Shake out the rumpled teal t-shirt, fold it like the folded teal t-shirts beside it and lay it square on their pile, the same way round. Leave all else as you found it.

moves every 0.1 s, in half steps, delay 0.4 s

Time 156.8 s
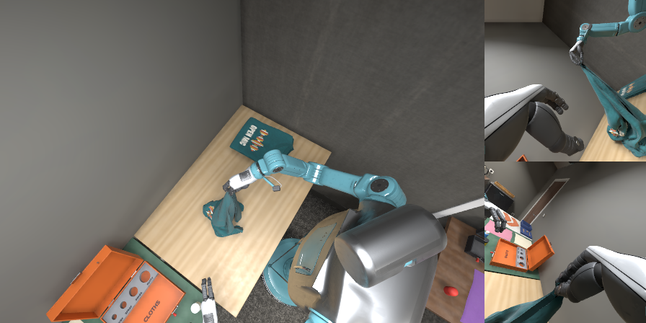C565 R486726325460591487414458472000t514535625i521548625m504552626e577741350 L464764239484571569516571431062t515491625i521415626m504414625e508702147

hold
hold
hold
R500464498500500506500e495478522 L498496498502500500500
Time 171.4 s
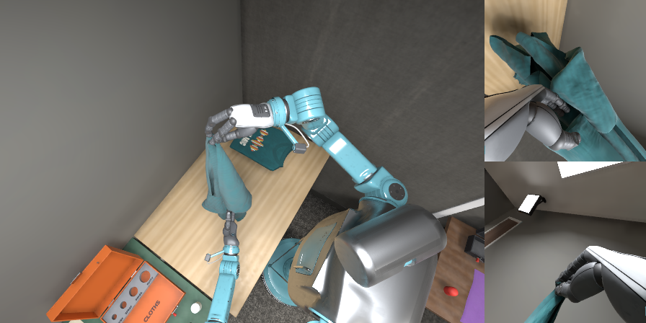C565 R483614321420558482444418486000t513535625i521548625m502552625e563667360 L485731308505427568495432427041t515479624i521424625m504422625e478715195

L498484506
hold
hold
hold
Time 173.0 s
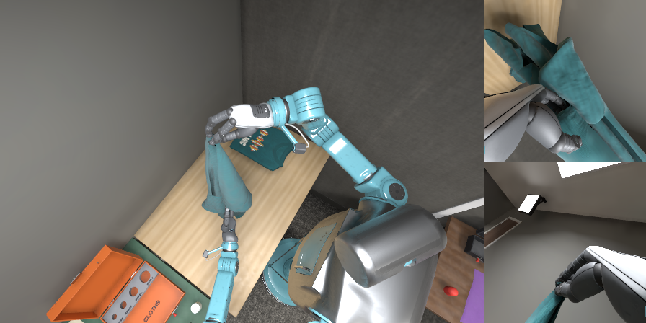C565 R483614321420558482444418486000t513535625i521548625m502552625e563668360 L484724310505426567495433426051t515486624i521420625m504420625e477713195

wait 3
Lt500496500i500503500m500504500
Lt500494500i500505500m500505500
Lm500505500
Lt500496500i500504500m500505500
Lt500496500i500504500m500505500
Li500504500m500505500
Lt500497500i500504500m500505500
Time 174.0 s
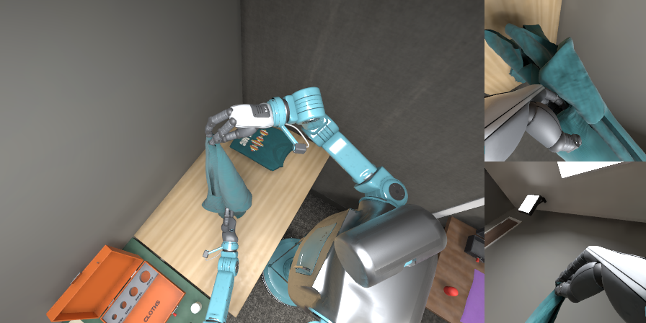C565 R483614321420558482444418486000t513535625i521548625m502552625e563668360 L484724310505426567495433426046t515483624i521423625m504423625e477713195

Lt500497500i500504500m500505500
Lt500496500i500504500m500505500
Lt500496500i500504500m500505500
Lt500496500i500504500m500505500
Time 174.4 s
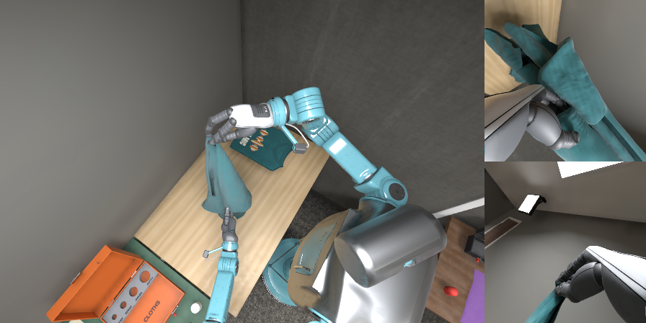C565 R483614321420558482444418486000t513535625i521548625m502552625e563668360 L484724310505426567495433426035t515479624i521428625m504429625e477713195

Lt500496500i500504500m500505500
Lt500496500i500504500m500505500
Lt500496500i500504500m500505500
Lt500496500i500504500m500505500
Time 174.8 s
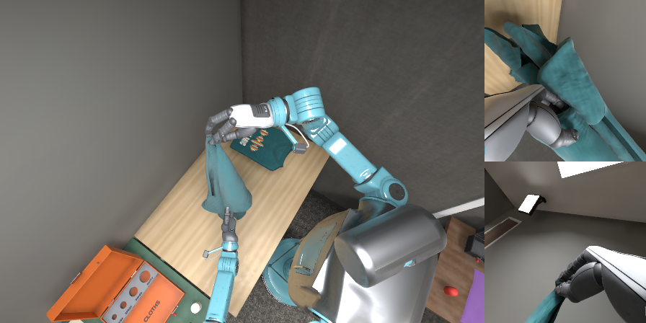C565 R483614321420558482444418486000t513535625i521548625m502552625e563668360 L484724310505426567495433426025t515474624i521433625m504436625e477713195

Lt500496500i500504500m500506500
Lt500496500i500504500m500506500
Lt500496500i500505500m500506500
Lt500496500i500505500m500506499
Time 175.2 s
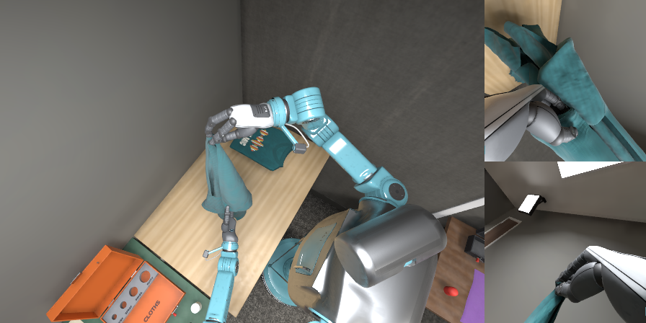C565 R483614321420558482444418486000t513535625i521548625m502552625e563668360 L484724310505426567495433426015t515470624i521438625m504442626e477713195

Lt500495500i500505500m500505499
Lt500495500i500505500
Lt500494500i500506500
Lt500493500i500506499
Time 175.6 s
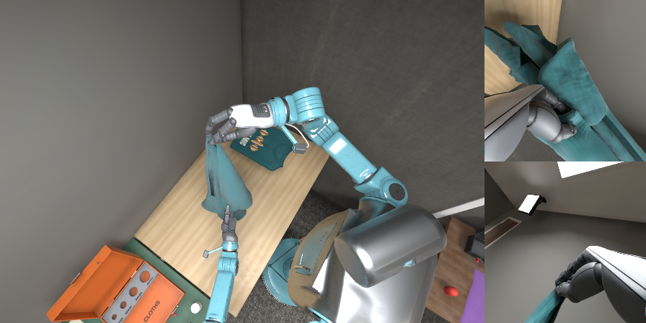C565 R483614321420558482444418486000t513535625i521548625m502552625e563668360 L484724310505426567495433426005t515466624i521443625m504448626e477713195

Lt501488496i499508497m500505498
Lt503472488i498518492m501511495
Lt505459477i497527485m501515491
Lt506456474i497529483m501516490
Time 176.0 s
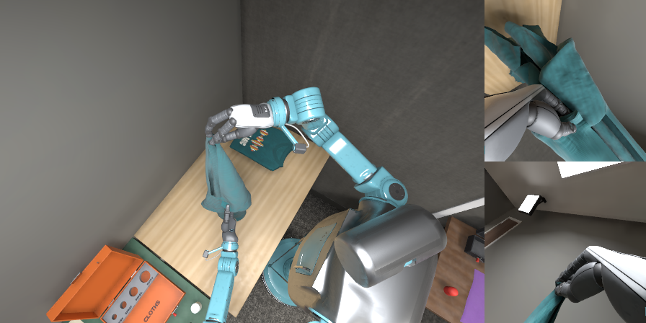C565 R483614321420558482444418486000t513535625i521548625m502552625e563668360 L484724310505426567495433426000t515464625i521447626m504451626e477713195

Li497529484
hold
Lt505457475
hold
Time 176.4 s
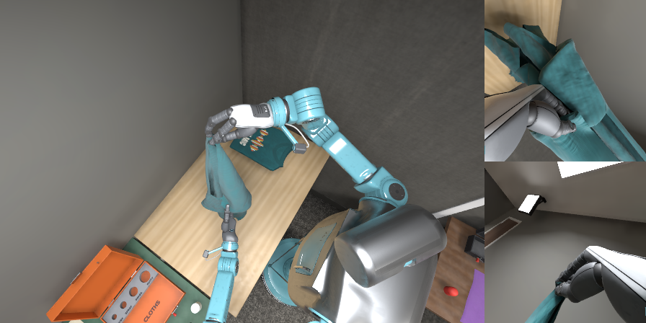C565 R483614321420558482444418486000t513535625i521548625m502552625e563668360 L484724310505426567495433426000t516462625i521449626m506451626e477713195

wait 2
R504504504 L493490482498502500500
R506508508 L488478465494504500500e496460466
R506508506 L488476465492504502500e491442476
R504508506 L493482476494504502500e486428495
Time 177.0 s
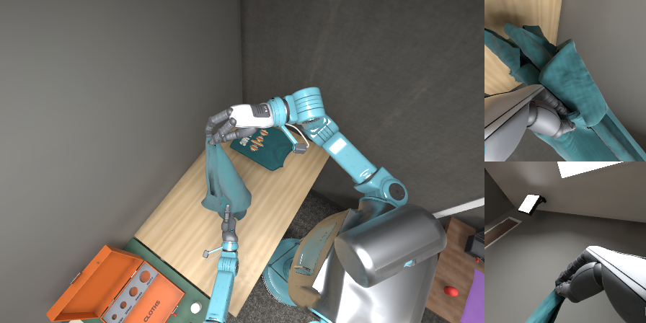C565 R483614321420558482444418486000t513535625i521548625m502552625e563668360 L484724310505426567495433426000t516461625i521449626m504453625e477713195

R504506508 L499484484496504500500e481406529
R504506508 L493486482496502500500e482384549
R506508508e502502504 L487488479496500502500e490390554
R506510506e506510506 L491494486e494436534
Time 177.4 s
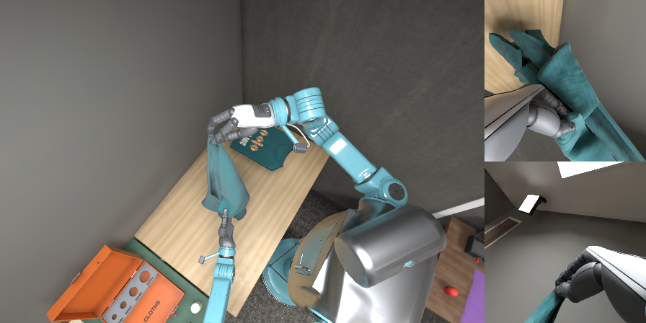C565 R484615322420558482444418486000t513535625i521548625m502552625e563669361 L482720305507429570493430429000t516461625i521449626m504453625e476705190

R504506504 Le500480510
hold
L500500500
hold
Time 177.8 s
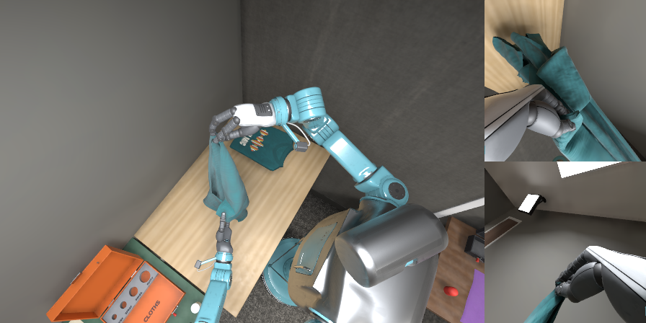C565 R485617324421558482444418486000t513535625i521548625m502552625e564670363 L480718301508431572493428431000t516461625i521449626m504453625e473683198

hold
hold
hold
hold
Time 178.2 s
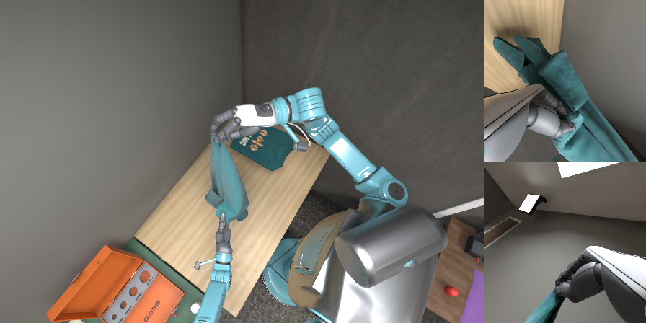C565 R486618324420558482444418486000t513535625i521548625m502552625e565671364 L480717301508431572493428431000t516461625i521449626m504453625e473681200

hold
R500500500
hold
hold
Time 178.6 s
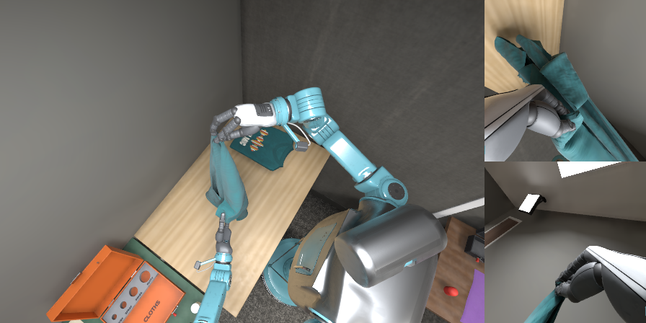C565 R486618324420558482444418486000t513535625i521548625m502552625e565671364 L480717301508431572493428431000t516461625i521449626m504453625e473681200

hold
hold
hold
hold
